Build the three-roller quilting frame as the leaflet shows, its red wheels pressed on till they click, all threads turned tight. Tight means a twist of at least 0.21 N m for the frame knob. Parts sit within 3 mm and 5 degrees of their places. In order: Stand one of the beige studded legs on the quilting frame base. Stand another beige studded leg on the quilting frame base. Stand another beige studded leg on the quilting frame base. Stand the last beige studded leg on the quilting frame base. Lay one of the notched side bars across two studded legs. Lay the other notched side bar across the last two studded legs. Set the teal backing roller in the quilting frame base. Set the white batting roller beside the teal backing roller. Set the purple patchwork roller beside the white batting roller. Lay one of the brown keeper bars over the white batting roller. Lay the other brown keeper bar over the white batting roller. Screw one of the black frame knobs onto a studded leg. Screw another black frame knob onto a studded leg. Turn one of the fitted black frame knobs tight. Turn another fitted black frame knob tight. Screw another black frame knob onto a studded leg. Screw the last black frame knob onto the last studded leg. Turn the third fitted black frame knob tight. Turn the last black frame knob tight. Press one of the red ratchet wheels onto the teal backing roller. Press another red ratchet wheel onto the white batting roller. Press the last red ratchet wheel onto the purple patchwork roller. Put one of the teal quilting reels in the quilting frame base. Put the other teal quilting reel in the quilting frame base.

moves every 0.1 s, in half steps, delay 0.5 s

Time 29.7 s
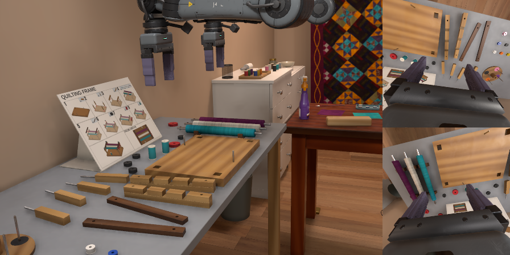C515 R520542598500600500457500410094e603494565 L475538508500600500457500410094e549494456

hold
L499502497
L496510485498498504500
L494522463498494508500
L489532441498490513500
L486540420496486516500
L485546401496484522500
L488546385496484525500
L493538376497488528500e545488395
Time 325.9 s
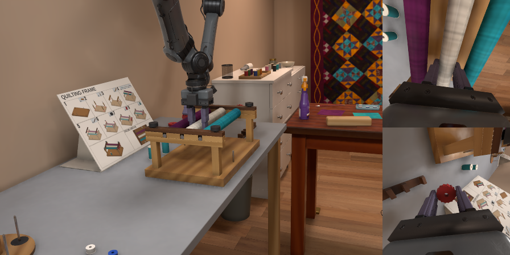C515 R492596638467564430473423442046e528480714 L500585548500600499590500457035e481471486

R577476458466500514500
R575474457466500514500
R567476455467500513500
R551480456471500513500
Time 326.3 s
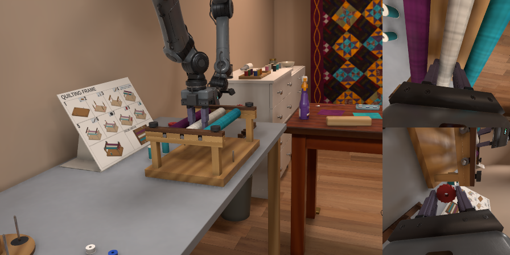C515 R509590628461539417484408464046e537484707 L501585548500600500590500457035e481471486

R525486459483500507500
R504494469
R497500483
R497500492
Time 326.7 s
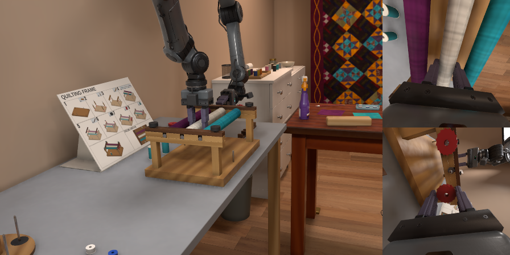C515 R526585618458512410495401489046e546491694 L501585548500600500590500457035e481471486

R497500496
hold
hold
R500500500499500502500
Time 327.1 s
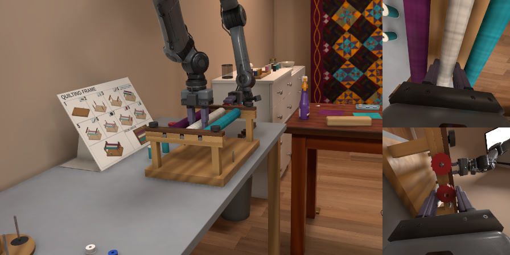C515 R530582611457500410500400500046e548495683 L500585548500600500590500457035e481471486

hold
hold
R500500500
R501500498
R501498494
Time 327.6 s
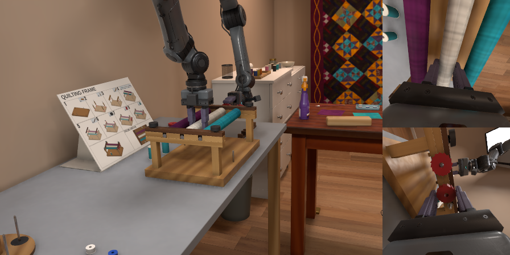C515 R530582610457501410500400499046e548495683 L500585548500600500590500457035e481471486

R498498490
R496500491
R496500491
R495500488
R495498488
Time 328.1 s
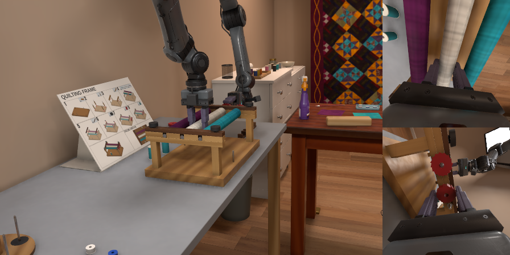C515 R530582610457500410501400500046e548496682 L500585548500600500590500457035e481471486

R495498488
R496500491 L501498503
R496500491 L502498505
R494500486 L504500509
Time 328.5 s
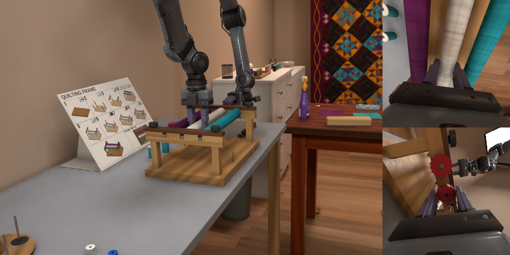C515 R529582608457500410501400500046e548496682 L500585548500600500590500457035e481471486

R491500482 L505500512
R490500479 L506498514
R487500476 L508498515
hold
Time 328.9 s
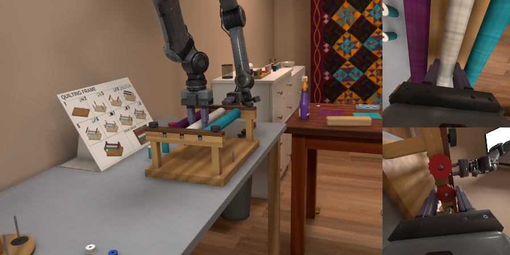C515 R528582606457500410501400500046e547496681 L500585548500600500590500457035e481471486

R489500477
hold
hold
R492500485 L504498509
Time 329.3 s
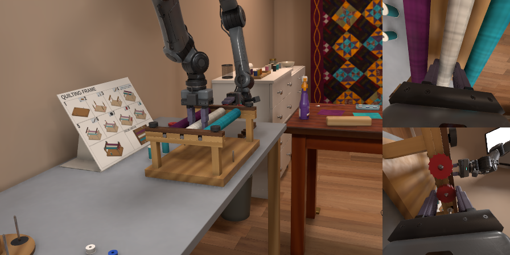C515 R528582605457500410501400500046e547496681 L500585548499600498590500457035e481472486

R496500494 L503498504
R499500497 L500498500
R501500503 L500498500
R500500504 L499498497
R502500505 L497500496
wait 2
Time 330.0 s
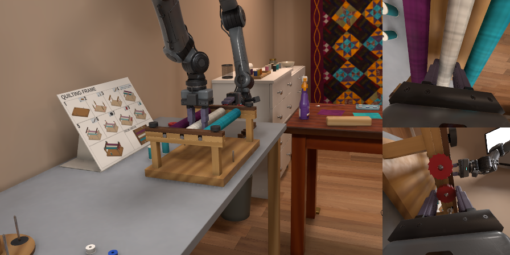C515 R528582605457500410501400500046e547496681 L500585548499600498591500457035e481472486

R501500503500500500514 L499500497501500498513
R500500500 L500500500
hold
R498500499 L500500500502500501500
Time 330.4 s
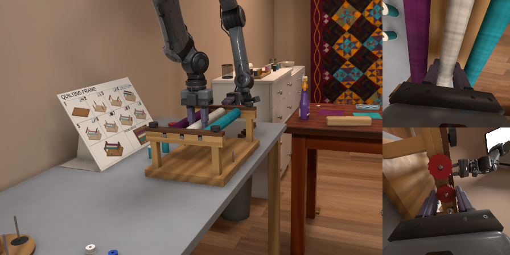C515 R528582605457500410500400500046e547496681 L500585548500600499590500457035e481471486

hold
L500500500
hold
hold
hold
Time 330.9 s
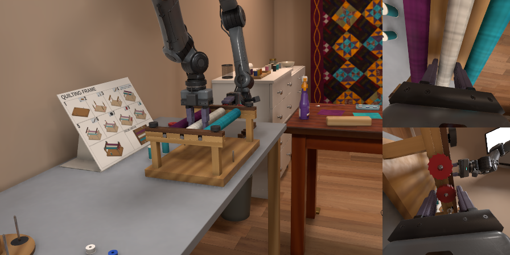C515 R528582605457500410500400500057e547496681 L500585548500600499590499457047e481471486

hold
R511500523500500500506 L500478500
R517502546501500498500 L497456501
R505510563510500494500 L482450509
R482516567520500492500 L464454518
R463520566528500489500 L452474525
